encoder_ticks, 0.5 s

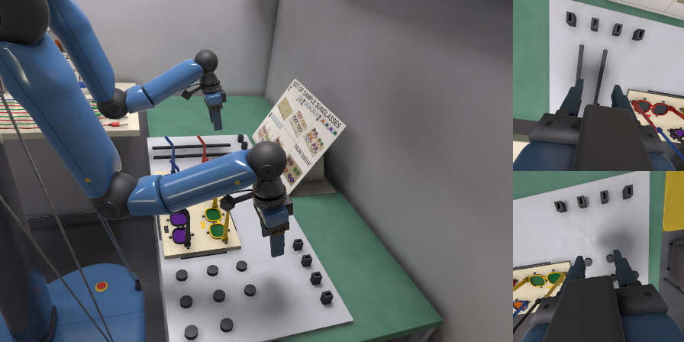R joints 19 16 104 4 -109 -18, 531 -357 943, 21 0 -98, 0 -100 0, 54. L joints 4 12 109 1 -110 -4, 530 243 942, 21 0 -98, 0 -100 0, 54. Torso joints 708. Base. Camera 253 -875 1503, 32 78 -54, 95 -30 13
2266,2230,3234,2094,811,1848,54,2092,2189,3291,2059,801,2007,54,708,0,0,2048

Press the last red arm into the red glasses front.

done
